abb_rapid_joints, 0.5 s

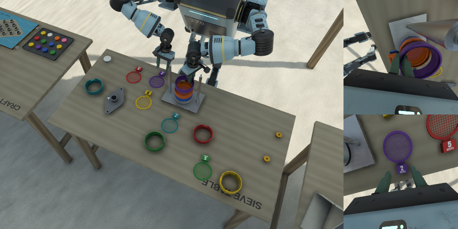R joints 139 32 -122 131 71 -67 106, 419 -138 60, 27 -3 -96, -7 -100 1, 53. L joints 139 22 -109 100 106 -76 138, 493 71 142, 0 -1 -100, 91 -42 1, 9. Torso joints 367. Base. Camera 1358 346 1241, -48 -21 -85, -42 91 1
T_ROB_R: MoveAbsJ [138.8,32.4,-122.0,131.0,71.5,-67.1,105.6], vmax, fine, tool0;
T_ROB_R: g_MoveTo 52.9;
T_ROB_L: MoveAbsJ [139.4,22.0,-109.1,99.7,106.3,-75.6,137.8], vmax, fine, tool0;
T_ROB_L: g_MoveTo 9.0;
Set_torso [367.3];
Set_base [0.0,0.0,0.0];

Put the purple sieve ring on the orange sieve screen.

T_ROB_R: MoveAbsJ [136.7,32.8,-123.0,130.5,69.2,-66.2,105.8], vmax, fine, tool0;
T_ROB_L: MoveAbsJ [138.3,21.4,-109.6,99.3,105.3,-75.2,137.5], vmax, fine, tool0;
T_ROB_L: g_MoveTo 0.0;
